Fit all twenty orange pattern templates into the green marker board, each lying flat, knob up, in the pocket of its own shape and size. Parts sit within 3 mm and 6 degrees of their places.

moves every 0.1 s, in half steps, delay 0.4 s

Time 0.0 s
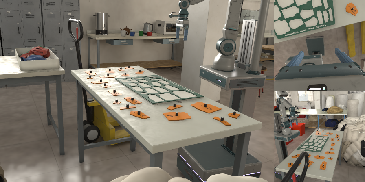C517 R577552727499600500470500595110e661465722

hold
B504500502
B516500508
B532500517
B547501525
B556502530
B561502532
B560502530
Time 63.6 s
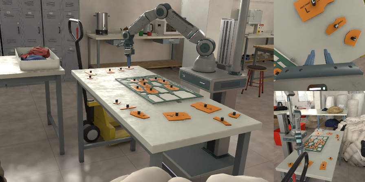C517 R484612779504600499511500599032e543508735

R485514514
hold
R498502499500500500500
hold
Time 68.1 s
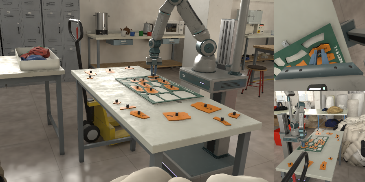C517 R532620731500600500600500507013e561483703

R499502502
R497506501
R497510501
R498510499
R500508500
R500508500
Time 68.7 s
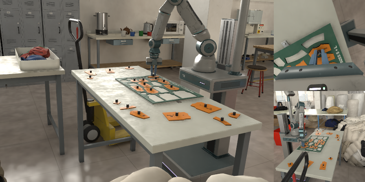C517 R532620732500600500600500507013e561483703

hold
hold
R500502500500500500511
hold
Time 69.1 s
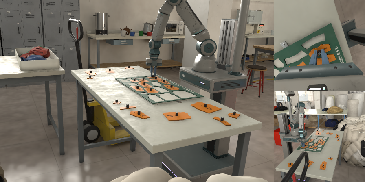C517 R532622732500600500600500507013e559484704

hold
hold
R500496500
R500484500
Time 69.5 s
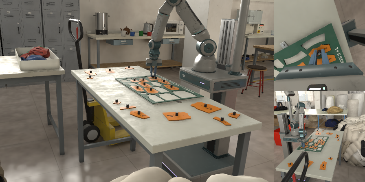C517 R532622732500600500600500507024e559484704

R499470504500500500508
R490464518
R476466541
R458472571500502500500
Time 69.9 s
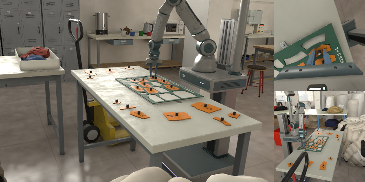C517 R532621732500600500600500507024e560484704

R445476598
R436482614
R432488619
R430494620500502500500
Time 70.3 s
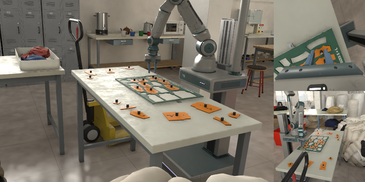C517 R527614739500600500600500507032e561482704

R432496621
R431500623
R431502623
R430506620
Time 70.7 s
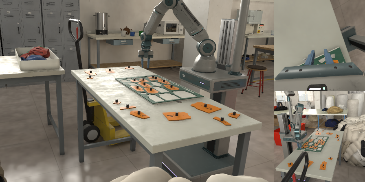C517 R514612763501600500600499506032e553490714

R430508620501502503500
R434510615
R441510605
R452516583
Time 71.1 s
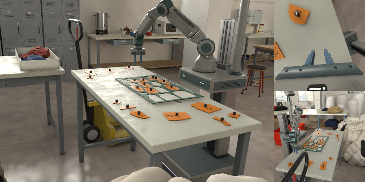C517 R500612788501600500600499506032e543504729

R463522562
R476522534
R488514517
R494506504500502500500
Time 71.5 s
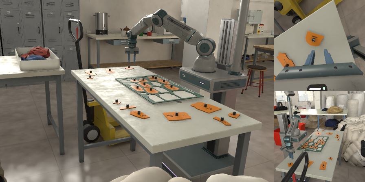C517 R488614809500600500600500505032e539523745

hold
R500500500
hold
hold
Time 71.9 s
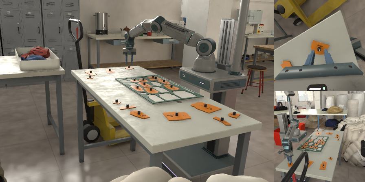C517 R485617814500600500600500505032e538530749

hold
R499510497
R501522498
R501532498
R500530500
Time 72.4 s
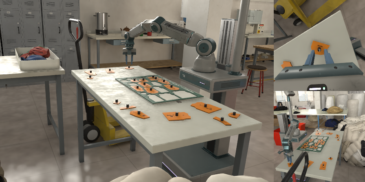C517 R485618814500600500600500504032e538531750

R501520498
R500510500502500501468
hold
hold
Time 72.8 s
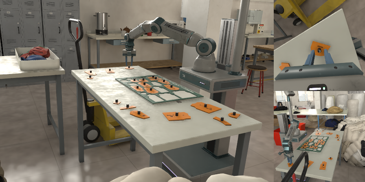C517 R485622813500600500600500504032e538533750

hold
R500498500
R500484500
R501468496500498500500
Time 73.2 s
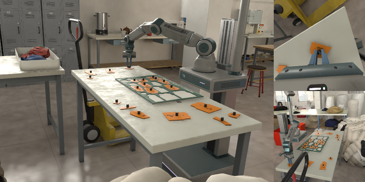C517 R485624813500600500600500504013e537533750

R503456478500488500500
R504454455498476499500
R506452422498460499500e503424438
R508456396500446500500e508410423
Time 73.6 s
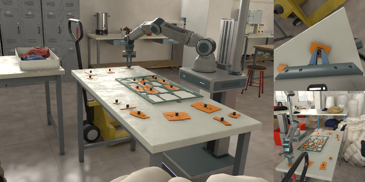C517 R485622813500600500600500504013e538533750

R511468375500436500500
R511480367498432499500
R511490367499430497500
R511492367499430497500
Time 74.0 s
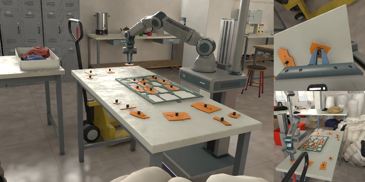C517 R486612799500600500595500530013e539517738

R511494367500430500500
R511496369498430499500
R511496369498430499500
R511498369498430499500
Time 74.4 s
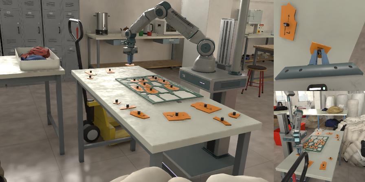C517 R489609772500600500570500571013e544502724

R511500367500430500500
R511504367500432500500
R509506368500432500500
R511506369498430499500
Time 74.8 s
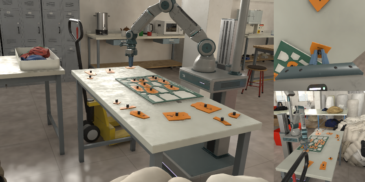C517 R490609749500600500534500594013e549494716

R511508369499430497500
R511510369501432498500
R509510375500436500500
R509510387498440499500
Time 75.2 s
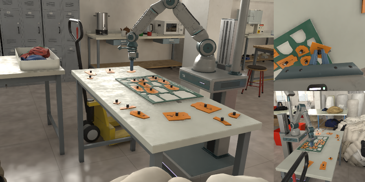C517 R493609719500600500479500598013e554488705

R508516410498452499500
R504524434498464499500
R502530461500480500500
R502530482499490502500
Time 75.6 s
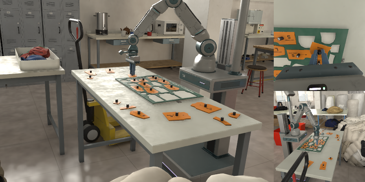C517 R495611696500600500442500581013e555488698

R502528494
R500520500
hold
R500504500
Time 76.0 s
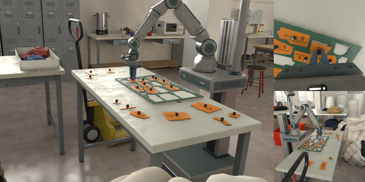C517 R496617683500600500425500566013e552491693

hold
hold
hold
R501502503
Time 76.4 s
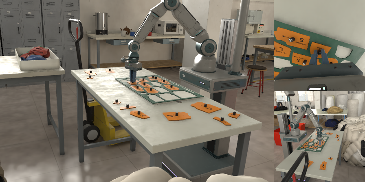C517 R496620683500600500425500566013e550492693

R501504503
R502508501
R502510501
R500510500
R500506500
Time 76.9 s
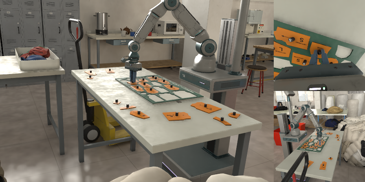C517 R496620684500600500425500566013e550492693

hold
R500502500
hold
hold
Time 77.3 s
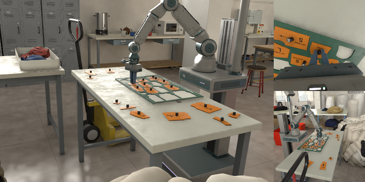C517 R496622684500600500425500566013e549493693

R500502500501500498511
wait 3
R500492500
R500476500
R490464505499504502508
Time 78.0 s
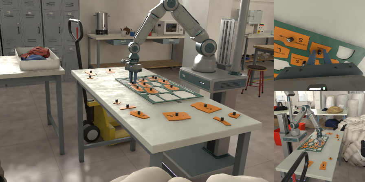C517 R496622684500600500425500566024e549493692

R473460512497510503500
R445466527494520504500
R420472539494528506500
R400480550493536510500
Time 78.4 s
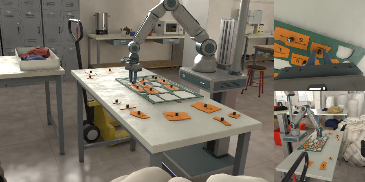C517 R496620683500600500425500566024e550492693

R389486552492540512500
R385492556492542512500
R385496556493542515500
R385500556495542515500
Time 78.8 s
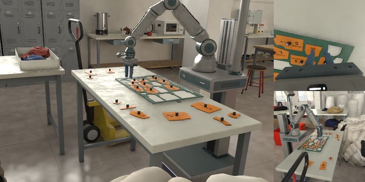C517 R486613688497600497433500575032e550492696

R384500555495542515500
R384504555495542515500
R383506557497542516500
R388508554499540516500
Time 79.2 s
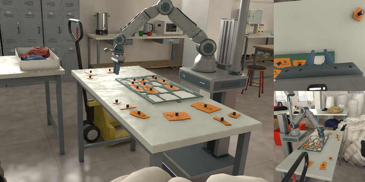C517 R461611701486599494461500592032e540503702

R394510550501538515500
R408514544502532513500
R428522534501526511500
R453522523501518509500
